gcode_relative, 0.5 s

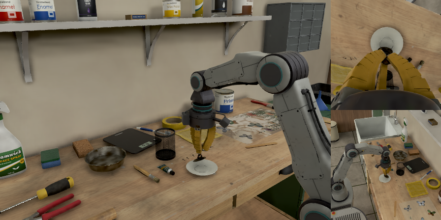R 480 5 77, 3 0 -100, -51 86 -2, 6. Camera -130 576 505, 78 -54 -32, -58 -81 -3

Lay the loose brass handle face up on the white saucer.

G91 G1 X-23.5 Y-0.4 Z-27.1 A0.2 B-13.5 C0.0 S1.2
